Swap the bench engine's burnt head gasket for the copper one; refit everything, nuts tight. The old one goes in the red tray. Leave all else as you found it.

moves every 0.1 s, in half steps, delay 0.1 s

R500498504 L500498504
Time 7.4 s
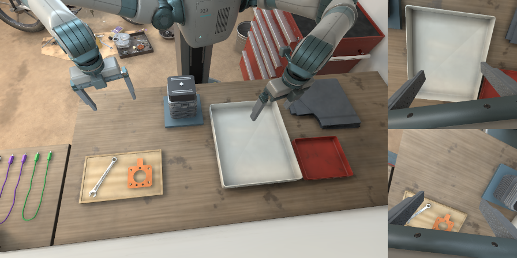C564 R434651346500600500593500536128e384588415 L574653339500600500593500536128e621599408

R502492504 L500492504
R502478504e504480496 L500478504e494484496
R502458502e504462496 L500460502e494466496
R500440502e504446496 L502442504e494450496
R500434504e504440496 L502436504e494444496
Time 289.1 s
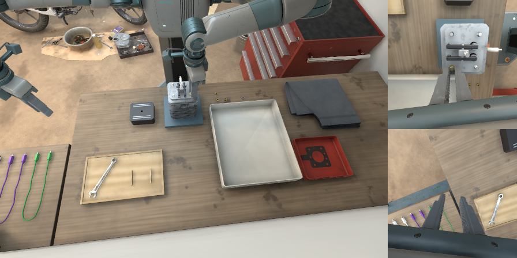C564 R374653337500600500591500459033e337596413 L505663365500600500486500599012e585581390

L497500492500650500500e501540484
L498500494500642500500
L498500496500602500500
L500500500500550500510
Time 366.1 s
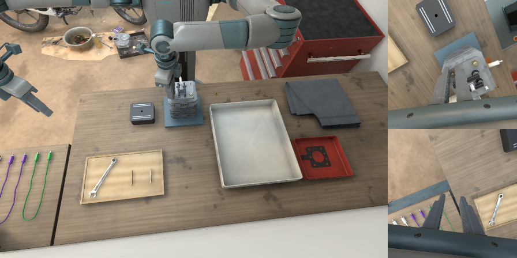C564 R374653337500600500591500459033e337596413 L483664364500600500532500595012e567596379

L507498510500626500500e504524496
L507498508500592500500
hold
hold
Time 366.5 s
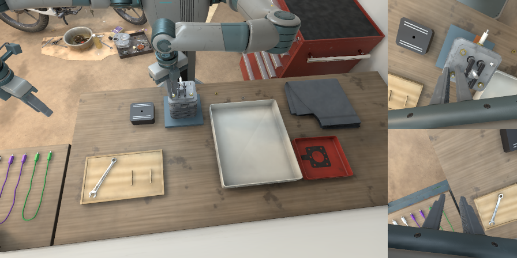C564 R374653337500600500591500459033e337596413 L484664365500600500582500557012e568600378

hold
hold
hold
L502498502500500500510
L502498502500500500506
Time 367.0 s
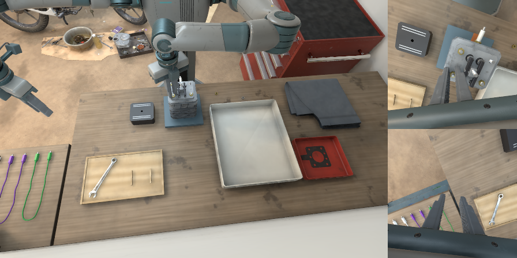C564 R374653337500600500591500459033e337596413 L484664365500600500584500554012e568600378

hold
L504498504
L502494504
L502486504
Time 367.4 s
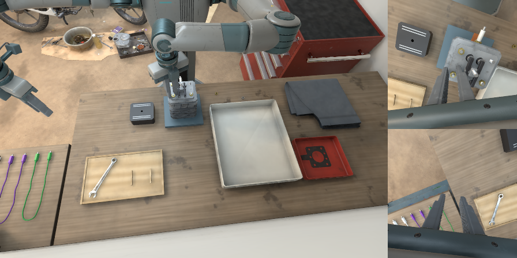C564 R374653337500600500591500459033e337596413 L484664365500600500585500553017e568600378

L502474504
L504464504500500500500
L509448507500498500500
L521430512500494500500
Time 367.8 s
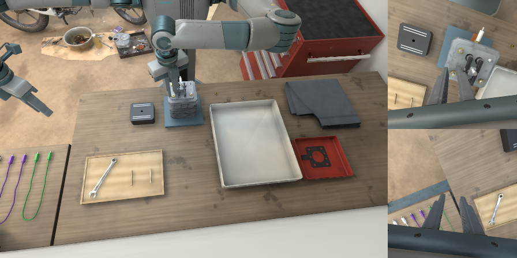C564 R374653337500600500591500459033e337596413 L484661365500600500585500553017e568599378

L546426529500482500500
L578442548500468500500
L603470566500456500505e599470541
L622498577500446500500
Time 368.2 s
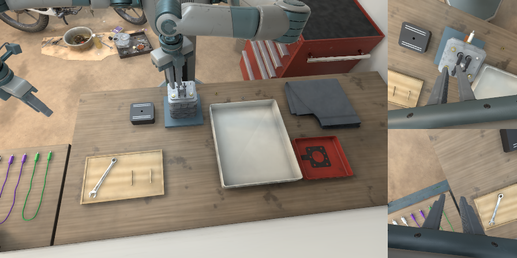C564 R374653337500600500591500459033e337596413 L488652367500600499581500558018e573593381

L624530581502442500500
L618562577502438500500
L608590570502438500500
L597612563502438500500
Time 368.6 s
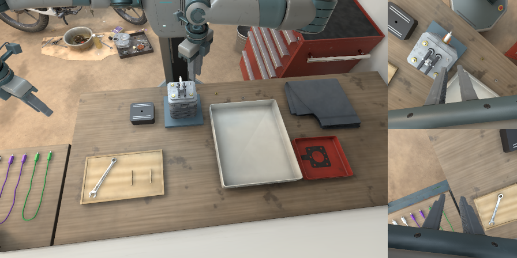C564 R374652337500600500591500459033e337596413 L508653380500600499558501582023e593592389

L589624557502440500500e587568538
L584630556502440500500e579574538
L580632554502440500500e577580540
L578630552500440500500e571586543
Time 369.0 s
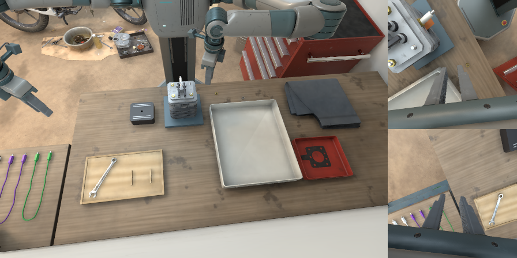C564 R374653337500600500591500459033e337596413 L523672389500600499527501596023e608602396

L570614547500448500500e565580543
L555590538500458500500
L536558525500472500500
L519530515
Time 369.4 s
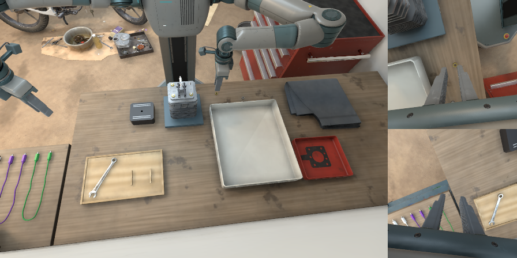C564 R374652337500600500591500459033e337596413 L535692397500600500496500600023e619615403

hold
L502502504
hold
hold
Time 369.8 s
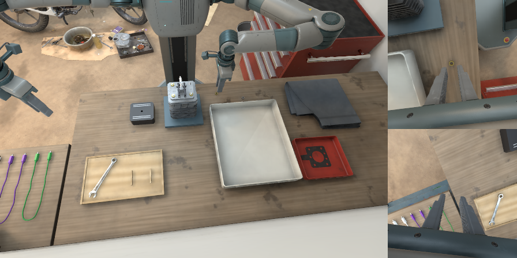C564 R374653337500600500591500459033e337596413 L537696398500600500490500599023e621618404

L502510502
L502524500
L502542500
L502552500
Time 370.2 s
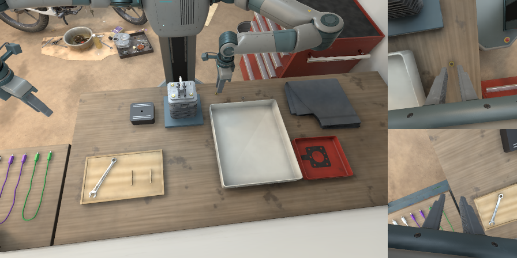C564 R374653337500600500591500459033e337596413 L537697398500600500490500599023e621619404

L502546502
L502534502
L502518502
hold
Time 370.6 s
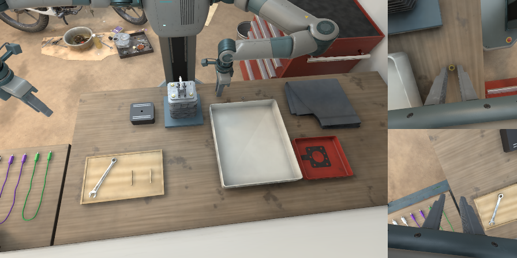C564 R374653337500600500591500459033e337596413 L537705398500600500490500599023e621625404

hold
hold
hold
L500498502500500500477
hold
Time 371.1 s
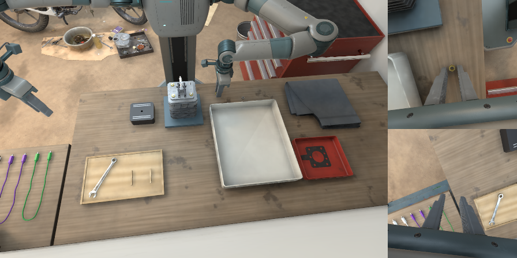C564 R374653337500600500591500459033e337596413 L537706398500600500490500599023e621625404

hold
hold
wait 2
L500484502500498500500
L496462500500492500500e498472494
